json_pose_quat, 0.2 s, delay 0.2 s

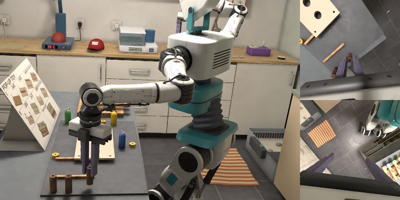R 346 -371 312, 0 0 -100, 0 100 0, 128. L 10 740 77, 0 1 -100, -98 -18 0, 21. Base. Camera -689 1448 693, 53 -77 -35, -81 -58 7
{"right": {"position": [0.346, -0.371, 0.312], "rotation": [0.000, 0.000, -1.000, 0.000], "gripper": 0.128}, "left": {"position": [0.010, 0.740, 0.077], "rotation": [0.001, -0.770, 0.639, 0.002], "gripper": 0.021}, "base": [0.000, 0.000, 0.000]}

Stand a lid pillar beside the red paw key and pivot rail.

{"right": {"position": [0.346, -0.372, 0.312]}, "left": {"position": [0.092, 0.692, 0.100], "rotation": [0.000, -0.726, 0.688, -0.002], "gripper": 0.000}}
